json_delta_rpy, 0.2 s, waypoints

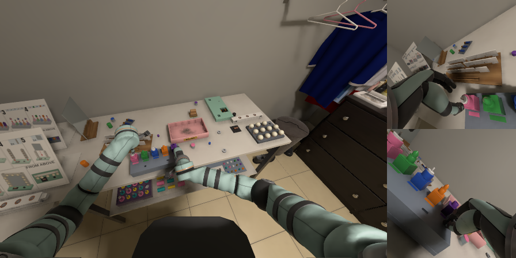R 467 88 55, 36 10 -93, 89 25 38, 0, tips 12 40 103, 20 41 105, 5 43 105. L 448 316 134, 0 0 -100, -54 -84 0, 33, tips 12 -17 104, 20 -62 105, 6 -62 105. Base. Head 0 45. Camera 92 1 673, 68 0 -73, 0 -100 0

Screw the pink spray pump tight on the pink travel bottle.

{"right": {"position": {"x": 0.6, "y": -1.0, "z": -3.4}, "rotation": {"roll": -0.4, "pitch": 0.9, "yaw": -0.6}, "thumb": {"thumb_x": 0.8, "thumb_y": 0.9, "thumb_z": -0.2}, "index": {"index_x": -0.9, "index_y": -2.5, "index_z": -0.8}, "middle": {"middle_x": -0.2, "middle_y": -4.2, "middle_z": -1.8}}, "left": {"position": {"x": 1.2, "y": 1.9, "z": -38.2}, "rotation": {"roll": 0.0, "pitch": 0.0, "yaw": -0.1}, "thumb": {"thumb_x": -0.2, "thumb_y": -0.8, "thumb_z": 0.1}, "index": {"index_x": 0.0, "index_y": -0.1, "index_z": 0.0}, "middle": {"middle_x": 0.0, "middle_y": -0.1, "middle_z": 0.0}}, "base": {"forward": 0.3, "left": 0.2, "turn_left": -0.1}}
